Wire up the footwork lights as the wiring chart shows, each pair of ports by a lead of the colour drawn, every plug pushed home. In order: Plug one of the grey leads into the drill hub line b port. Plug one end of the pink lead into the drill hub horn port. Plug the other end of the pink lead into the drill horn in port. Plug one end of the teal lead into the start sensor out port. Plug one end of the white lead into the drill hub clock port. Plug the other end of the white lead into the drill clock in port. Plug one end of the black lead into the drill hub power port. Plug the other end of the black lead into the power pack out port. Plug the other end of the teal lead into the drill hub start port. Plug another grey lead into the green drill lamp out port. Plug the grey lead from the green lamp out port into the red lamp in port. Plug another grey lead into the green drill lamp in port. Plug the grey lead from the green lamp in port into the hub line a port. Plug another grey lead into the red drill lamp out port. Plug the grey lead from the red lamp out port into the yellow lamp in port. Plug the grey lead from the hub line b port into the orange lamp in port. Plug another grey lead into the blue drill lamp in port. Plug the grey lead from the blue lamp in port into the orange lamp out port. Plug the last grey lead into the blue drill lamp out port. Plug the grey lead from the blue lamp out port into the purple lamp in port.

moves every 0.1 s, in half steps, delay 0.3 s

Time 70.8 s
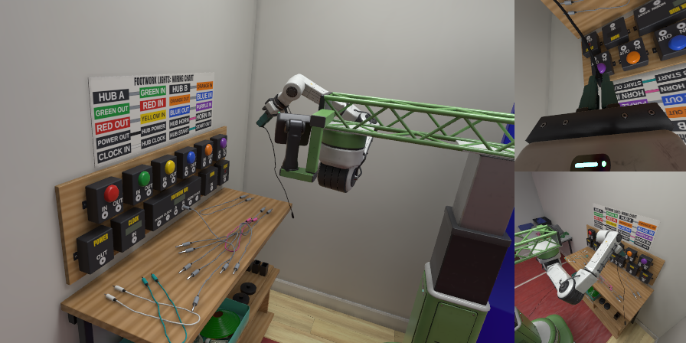C519 R510571620446574540440500420011e617561592

R472428402505464513500
R471430404504464515500
R474434407505466518500
R476440411504470520500
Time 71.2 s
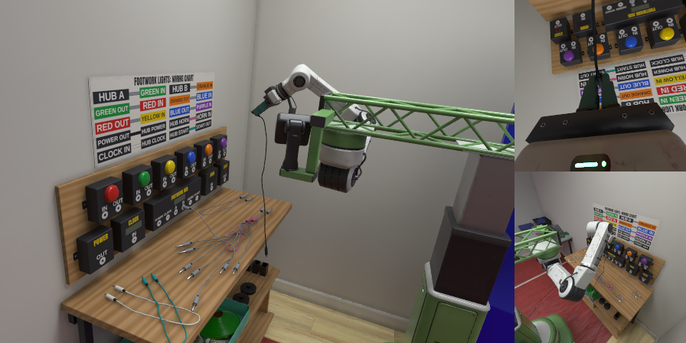C519 R504556599430566528463500407011e615560592

R480446417503474521500
R480450422501474525500
R482450422500476527500e479514512
R483450421501476525500e477508511
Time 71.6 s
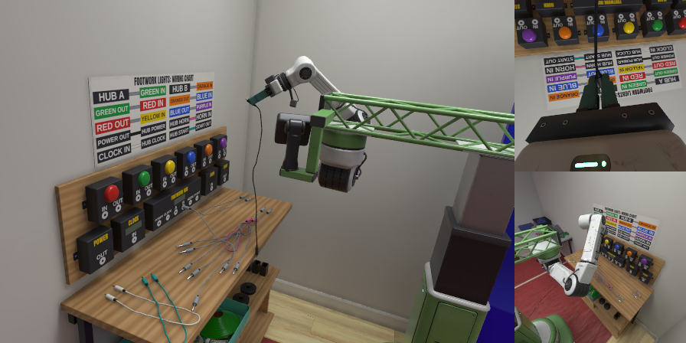C519 R498543580418556512486500401011e609559595

R486450420501476525500
R484452423499476526500
R484458428498478523500
R485464430498482517500
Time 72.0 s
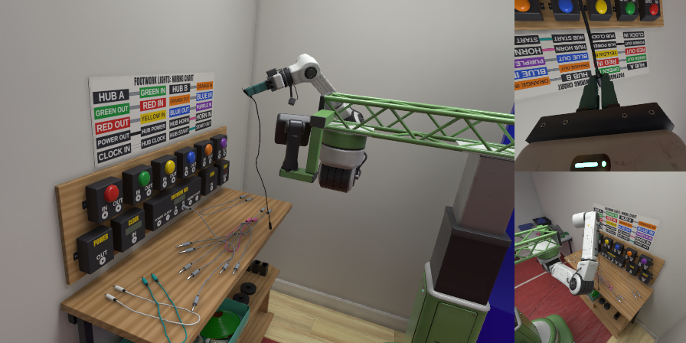C519 R495534566409542499501500400011e604561597

R485474439497486510500
R486484447498490504500
R488490452499492502500
R488492452502494501500
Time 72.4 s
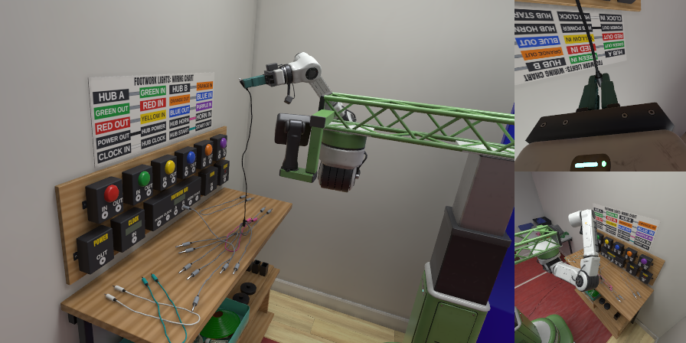C519 R492524549405527484517500401011e597561600

R487492454500494500500
R485492453500494500500e482468491
R487492454500494500500e483466489
R487492454500494500500
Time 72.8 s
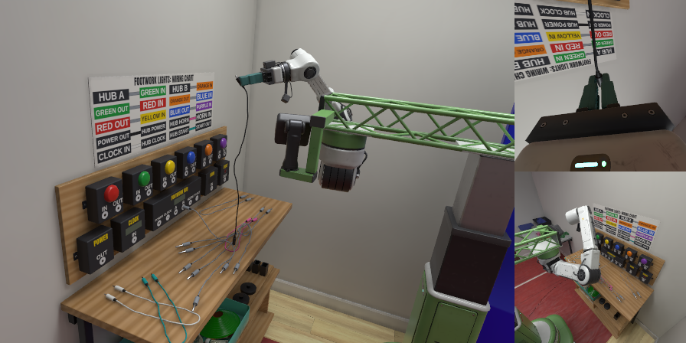C519 R489522538406526478522500403011e591556599

R487492454500494500500
R487492454499494502500
R486492455499494502500
R486494460500494500500e465482494
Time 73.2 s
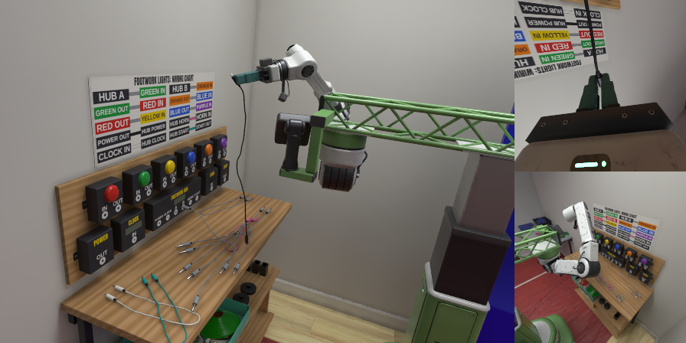C519 R486521529407526474527500404011e587549597

R491494469e461492499
R494496480500498500500e467498500
R498496490e482500500
R500498496
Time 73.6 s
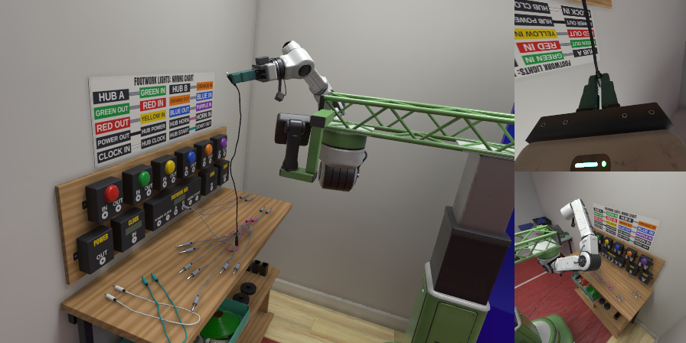C519 R483519520408526470531500405011e581544595

hold
hold
hold
hold
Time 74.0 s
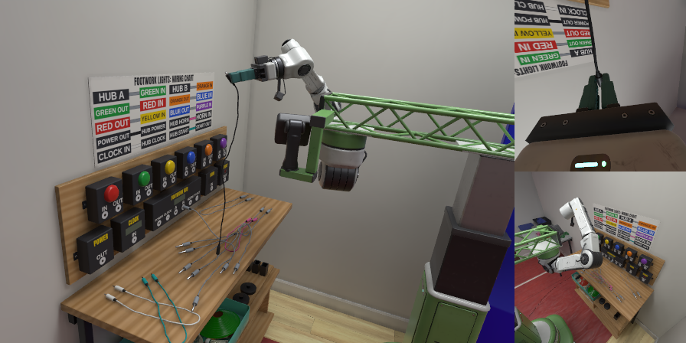C519 R482519518408526470531500405011e577544595

hold
hold
hold
hold
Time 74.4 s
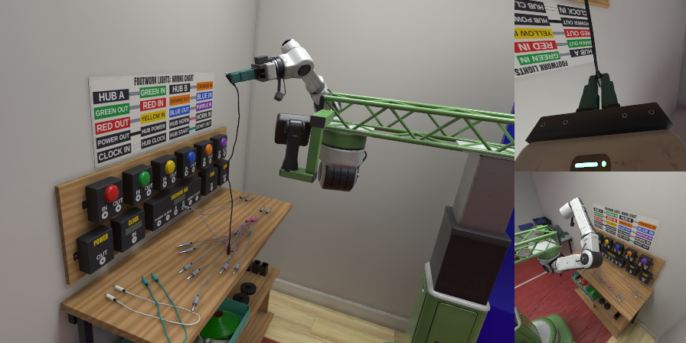C519 R482519518408526470531500405011e577544595

hold
hold
hold
hold
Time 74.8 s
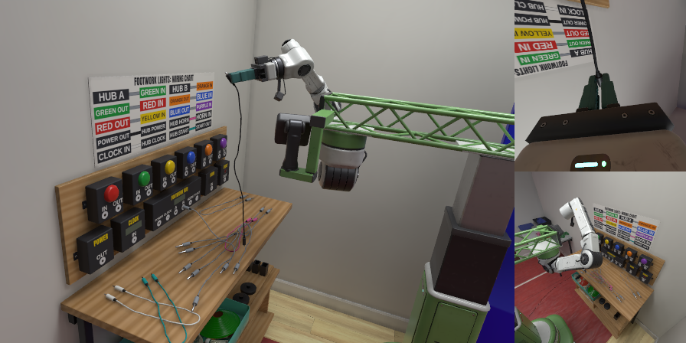C519 R482519518408526470531500405011e577544595

hold
hold
hold
hold
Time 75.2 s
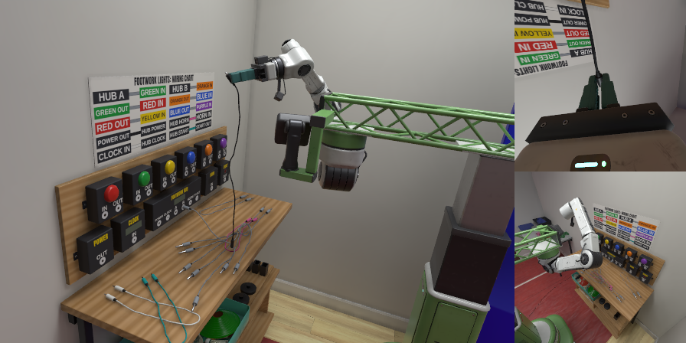C519 R482519518408526470531500405011e577544595

hold
hold
hold
hold
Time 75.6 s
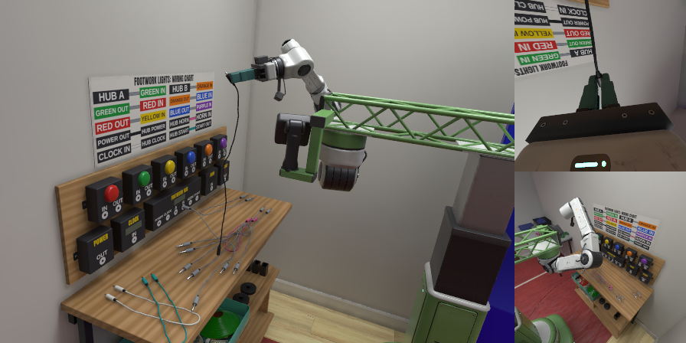C519 R482519518408526470531500405011e577544595

hold
hold
hold
hold
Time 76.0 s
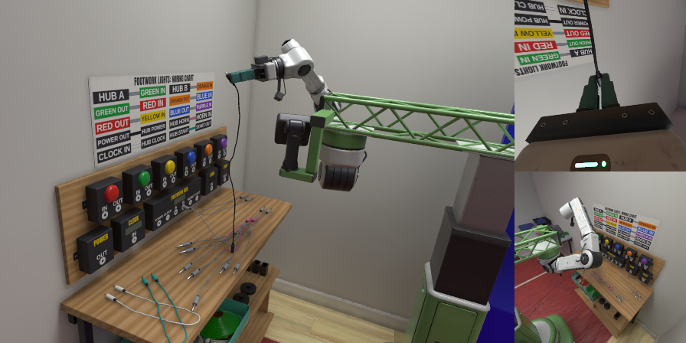C519 R482519518408526470531500405011e577544595

hold
hold
hold
hold
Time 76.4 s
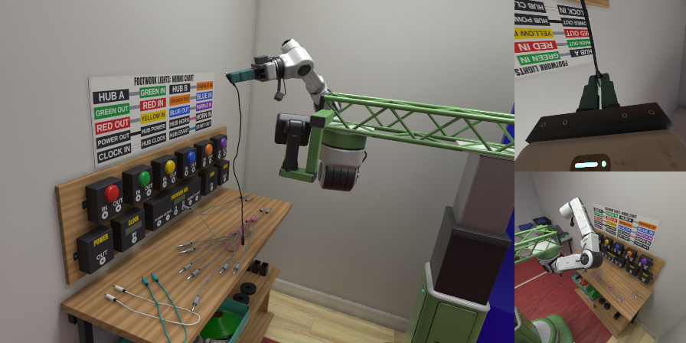C519 R482519518408526470531500405011e577544595

hold
hold
hold
hold
